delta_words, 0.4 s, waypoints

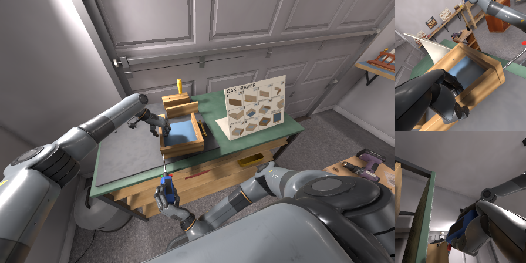R -130 586 191, -26 -1 96, -80 -56 -22, 36, tips 17 23 123, 26 73 125, 6 77 124, -15 69 121. L -199 561 472, -5 100 -2, -98 -5 -17, 30, tips 17 -23 123, 26 -70 125, 6 -70 125, -15 -70 121. Base. Camera 634, 0 75 66, 100 0 0

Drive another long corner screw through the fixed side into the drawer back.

R up 1 close 15t506544481i497470490m500484495r500500500 L up 2 open 1t500500500i500500500m500500500r500500500 B500500500
